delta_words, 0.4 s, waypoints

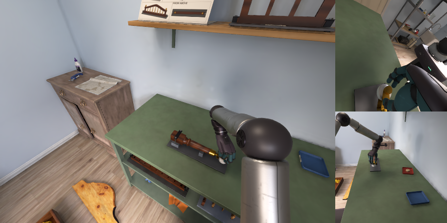R 295 615 391, 0 100 0, 31 0 -95, 33, tips 14 23 124, 25 72 125, 6 70 125, -10 41 61, -22 40 54. Base. Camera 705, 0 63 78, 100 0 0

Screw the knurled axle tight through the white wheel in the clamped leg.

R right 1 up 1 ccw 20 close 1t500500500i498498501m500501500r500500503l500499504 B500500500
